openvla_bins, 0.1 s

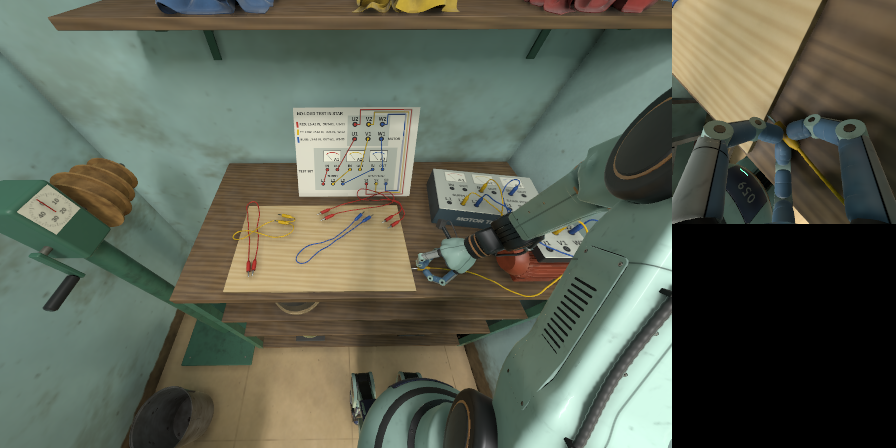R 255 131 665, -57 46 68, 82 39 42, 8, tips 0 -10 130, 12 5 133, -12 6 132. Base. Camera 1521, 0 -60 -80

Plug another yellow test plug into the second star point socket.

129 124 122 128 128 128 0 128 128 128 128 128 128 129 129 128 128 128 128
